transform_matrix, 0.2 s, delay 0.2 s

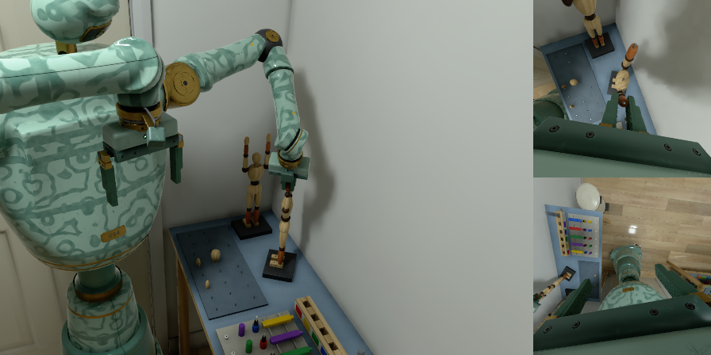R 348 -18 645, 0 1 -100, 0 -100 -1, 110. L 180 529 360, -23 30 -92, 79 61 0, 14. Base. Camera 965 -336 1080, -61 60 -51, 67 74 7
right matrix: 1.000 0.001 0.000 0.348 0.001 -1.000 0.005 -0.018 0.000 -0.005 -1.000 0.645; gripper: 0.110
left matrix: -0.562 0.794 -0.232 0.180 0.734 0.608 0.303 0.529 0.381 0.000 -0.924 0.360; gripper: 0.014
base: 0.000 0.000 0.000

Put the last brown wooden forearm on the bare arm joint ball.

right matrix: 1.000 0.000 0.000 0.348 0.000 -1.000 0.005 -0.018 0.000 -0.005 -1.000 0.645
left matrix: -0.562 0.794 -0.232 0.181 0.734 0.608 0.303 0.528 0.382 0.000 -0.924 0.352; gripper: 0.029
